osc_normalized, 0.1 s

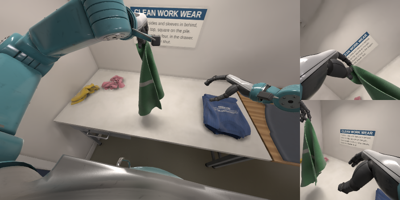R 469 -201 1212, 9 66 -74, 95 17 26, 70, tips 15 4 124, 21 89 125, 4 90 126. L 497 111 1381, 50 0 -87, -87 0 -50, 0, tips 16 -58 118, 22 -68 124, 5 -37 120. Base. Head 10 50. Camera 99 13 1536, 63 11 -77, 18 -98 0

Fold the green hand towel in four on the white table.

[0.000, 0.000, 0.000, 0.000, 0.000, 0.000, -0.47, 0.000, 0.000, 0.000, 0.000, 0.000, 0.000, 0.000, 0.000, 0.000, 0.000, 0.000, 0.000, 0.000, 0.000, 0.000, 1.00, 0.000, 0.000, 0.000, 0.000, 0.000, 0.000, 0.000, 0.000, 0.000, 0.000, 0.000, 0.000, 0.000, 0.000]
